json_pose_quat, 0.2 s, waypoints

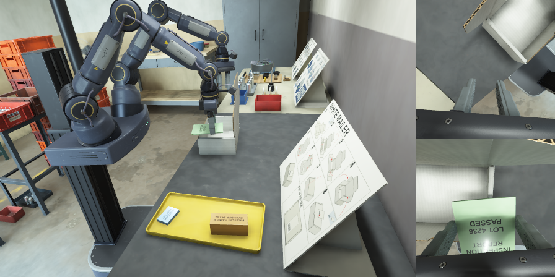R 509 -74 131, 0 0 -100, 5 -100 0, 89. L 547 249 202, -1 -18 -98, -82 -56 11, 31. Base. Camera 609 -971 541, -12 88 -46, 99 9 -9
{"right": {"position": [0.509, -0.074, 0.131], "rotation": [0.002, 1.000, 0.024, 0.002], "gripper": 0.089}, "left": {"position": [0.547, 0.249, 0.202], "rotation": [0.081, 0.883, -0.460, 0.038], "gripper": 0.031}, "base": [0.000, 0.000, 0.000]}

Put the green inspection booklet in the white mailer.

{"right": {"position": [0.526, -0.015, 0.132], "rotation": [-0.001, 0.999, -0.033, 0.002], "gripper": 0.079}}
